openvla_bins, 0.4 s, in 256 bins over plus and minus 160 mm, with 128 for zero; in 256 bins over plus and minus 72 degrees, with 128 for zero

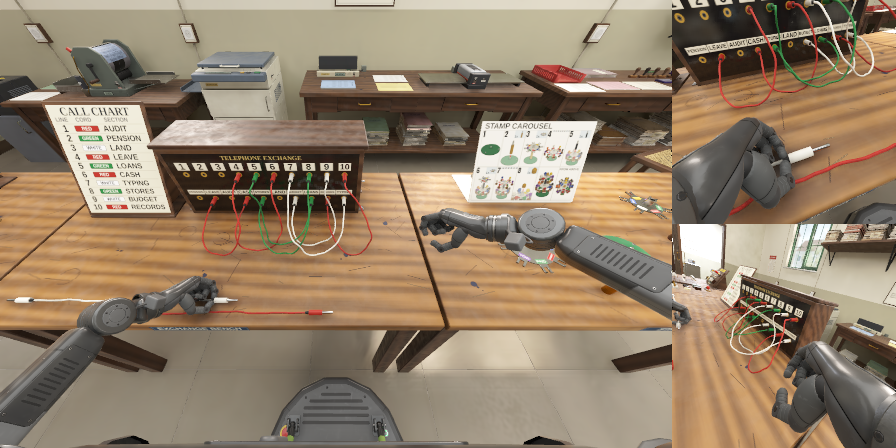R 237 42 586, -53 57 63, -54 -80 27, 7, tips 17 31 107, 18 63 108, 6 43 74, -10 40 66, -22 39 60. L -342 218 634, 50 59 63, 0 73 -68, 0, tips 18 -36 106, 20 -52 108, 6 -43 69, -10 -40 61, -21 -40 55. Base. Head 0 46. Camera 611, 0 -68 -73

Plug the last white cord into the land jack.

128 128 128 128 128 128 19 128 128 128 128 128 128 128 128 128 128 128 128 128 128 128 128 111 109 128 128 128 1 128 131 130 127 126 130 128 128 125 128 128 126 127 127 126 128 128 128 128 128
